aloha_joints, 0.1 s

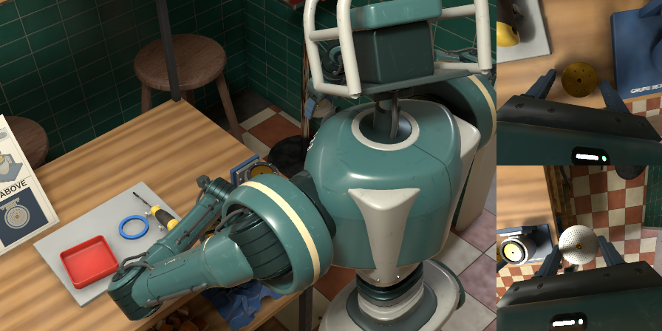R joints 38 61 -40 117 -119 89 38, 447 -300 190, 28 2 -96, 8 -100 0, 68. L joints 44 30 -80 103 35 -73 -128, 414 63 20, 28 -12 -95, -39 -92 0, 84. Torso joints 477. Base. Camera -403 612 1172, 57 -45 -69, -66 -75 -5
[0.777, 0.522, -1.402, 1.805, 0.608, -1.282, -2.242, 0.77, 0.670, 1.066, -0.700, 2.040, -2.083, 1.550, 0.662, 0.62, 0.477, 0.000, 0.000, 0.000]

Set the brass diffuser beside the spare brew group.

[0.787, 0.527, -1.396, 1.825, 0.620, -1.301, -2.239, 0.77, 0.671, 1.067, -0.699, 2.041, -2.083, 1.551, 0.663, 0.53, 0.477, 0.000, 0.000, 0.000]
